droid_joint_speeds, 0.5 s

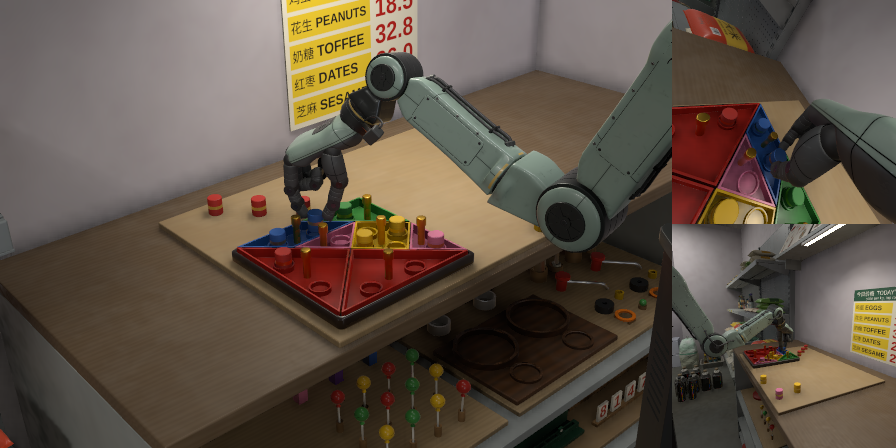R joints -50 21 98 16 -83 -23, 412 513 71, 1 4 -100, 24 97 4, 11, tips 20 34 149, 21 74 150, 8 53 80, -13 50 71. Torso joints 676. Base. Camera -898 451 726, 89 2 -46, 0 -100 -4

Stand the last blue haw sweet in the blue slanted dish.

[0.00, -0.02, -0.04, 0.00, 0.06, -0.02, 0.90, -0.001, -0.012, 0.002, -0.002, 0.012, 0.002, 0.000, 0.000, 0.000, 0.000, 0.000, 0.000, 0.000, 0.000, 0.000, 0.000]
